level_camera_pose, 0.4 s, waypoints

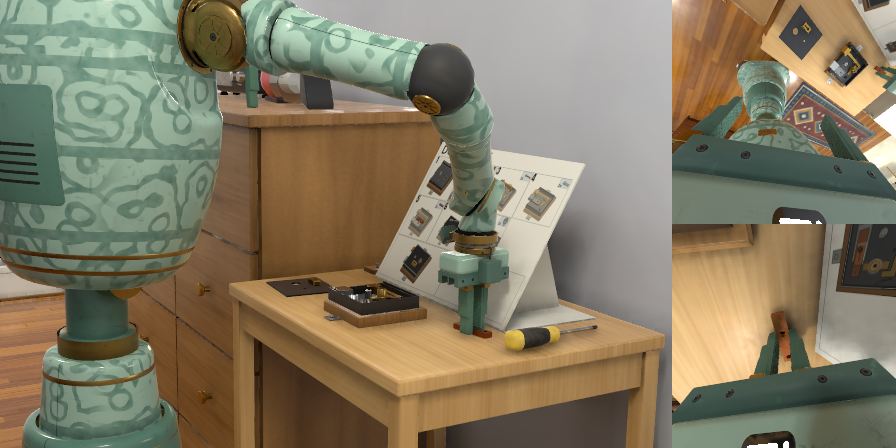R 220 424 1470, 0 100 0, 81 0 59, 15. L -194 94 1746, 8 98 -18, 76 -18 -63, 110. Base. Camera 1237, 0 18 98, 100 -1 0
R555606617500600500581500559015 L452524687508598482576482437110 B500500500

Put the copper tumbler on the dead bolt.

R555601618500600500581500559000
